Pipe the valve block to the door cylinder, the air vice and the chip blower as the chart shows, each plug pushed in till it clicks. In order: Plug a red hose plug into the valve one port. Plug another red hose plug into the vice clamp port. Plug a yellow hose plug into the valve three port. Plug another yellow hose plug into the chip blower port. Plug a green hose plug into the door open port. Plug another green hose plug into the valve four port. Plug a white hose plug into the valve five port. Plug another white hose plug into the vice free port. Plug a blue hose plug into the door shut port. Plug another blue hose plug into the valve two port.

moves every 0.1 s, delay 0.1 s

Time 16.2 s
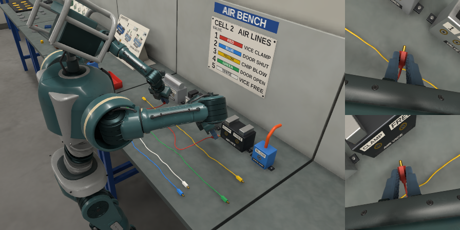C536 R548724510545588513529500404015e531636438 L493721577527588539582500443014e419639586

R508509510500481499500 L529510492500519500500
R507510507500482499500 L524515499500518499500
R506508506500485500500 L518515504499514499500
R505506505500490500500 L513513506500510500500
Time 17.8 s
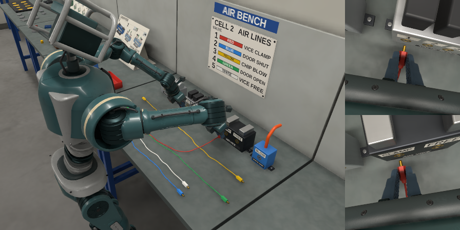C536 R556730519536589527560500420015e531640440 L513729581537589527559500419014e427645581

R506500504 L506501504
R506499504 L506500504
R506499505 L506499504
R508499506 L508499506
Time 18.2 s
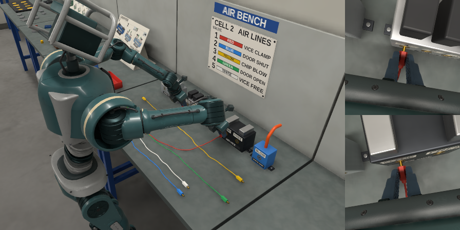C536 R558730521536590526560500420015e530641443 L515729582537589526559500419014e429646580

R510499507 L511499508
R512499508 L512499509
R514499510 L514499510
R516499511 L516499512
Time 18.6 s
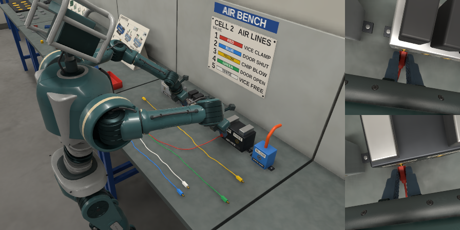C536 R559730521534590525560499420015e530642444 L516729583535590526559500419015e430647579

hold
hold
R507498505 L508498506
R502498502 L503498503
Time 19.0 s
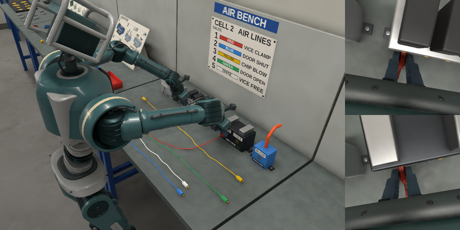C536 R560730522534590525560499420015e529643445 L517730584534590525559500419014e431648578

R500498500 L501498501
R498498499 L499498499501500498500
R498498499
Le500495500
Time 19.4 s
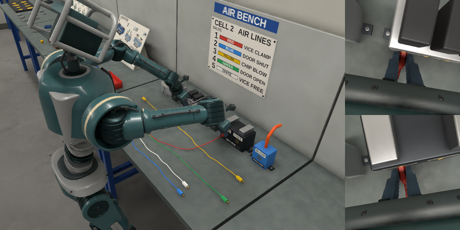C536 R560730522536589527560500420015e530642444 L517730584536589526559500419014e430647580

hold
L499498499
R498498499500500500518 L499498499500500500518
hold
